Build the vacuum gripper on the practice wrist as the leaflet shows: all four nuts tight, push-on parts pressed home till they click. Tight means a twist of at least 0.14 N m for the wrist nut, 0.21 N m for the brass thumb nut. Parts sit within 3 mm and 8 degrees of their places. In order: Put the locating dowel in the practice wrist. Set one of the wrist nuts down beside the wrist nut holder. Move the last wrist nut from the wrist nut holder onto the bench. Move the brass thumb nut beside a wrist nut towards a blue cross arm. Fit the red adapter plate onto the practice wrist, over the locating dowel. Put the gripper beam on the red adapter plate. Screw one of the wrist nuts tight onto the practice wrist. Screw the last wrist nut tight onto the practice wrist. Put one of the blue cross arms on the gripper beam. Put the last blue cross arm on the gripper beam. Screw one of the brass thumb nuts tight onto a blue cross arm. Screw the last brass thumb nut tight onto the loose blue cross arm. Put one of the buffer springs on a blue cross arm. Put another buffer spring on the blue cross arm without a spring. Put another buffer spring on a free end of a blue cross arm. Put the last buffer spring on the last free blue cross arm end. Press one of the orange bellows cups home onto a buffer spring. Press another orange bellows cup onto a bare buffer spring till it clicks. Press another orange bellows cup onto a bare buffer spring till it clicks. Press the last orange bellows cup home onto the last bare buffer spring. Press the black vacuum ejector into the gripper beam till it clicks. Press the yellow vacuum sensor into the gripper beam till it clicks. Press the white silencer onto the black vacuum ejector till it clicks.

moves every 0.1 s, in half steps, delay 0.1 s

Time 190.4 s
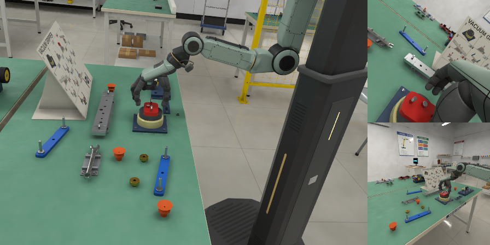C528 R481629531497600500400497491076t519508649i531603650m508603650r487548580e597579547

R490456503t500505500i500495500m500495500
R467450508i500496500
R444458515t500501500i500499500m500499500
R425484522t501506500i500497500m500498500r500500499
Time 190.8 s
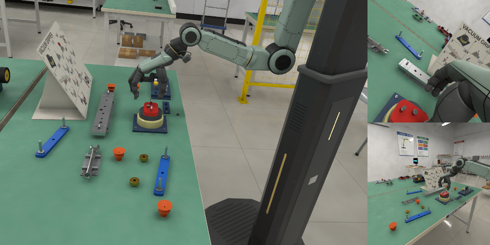C528 R476620532496600500400496491068t519512649i531599650m508599650r487548580e593579547

R417512524500498500500t500501500i500499500m500499500r499500500
R415530525t500503500i500498500m500498500r499500500
R419538525499500503500t500499500i500501500m500501500r500500501
R421542524m500501500
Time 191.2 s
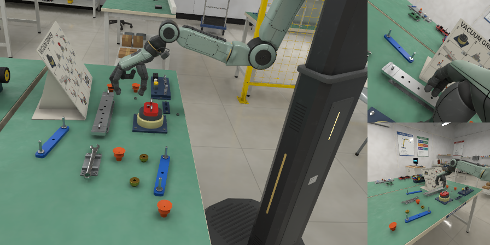C528 R455624538497600499401497490064t519515649i531598650m508598650r486548580e572575547

R423544523
R427540523
R437536519
R453528514
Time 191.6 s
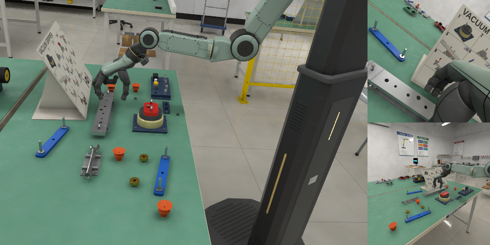C528 R441632542497600499401497490066t519514649i531599650m508599650r487548580e560571548

R468520510
R484510505
hold
hold
